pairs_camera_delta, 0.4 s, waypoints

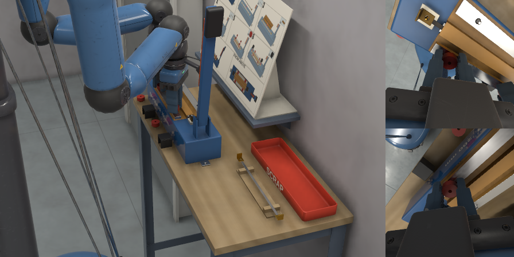R -49 -62 1751, 0 85 53, 31 -50 81, 23. L -91 -127 1855, 0 85 53, 67 39 -63, 23. Base. Camera 974, 0 -85 -53

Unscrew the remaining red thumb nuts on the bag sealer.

R: position x=+0 y=-1 z=+0 rotation rx=+0.1 ry=-18.5 rz=-11.6 grip=+15 | L: position x=+0 y=+0 z=+0 rotation rx=+0.1 ry=-18.2 rz=-11.4 grip=+15 | base forward=+0 left=+0 turn_left=+0.0
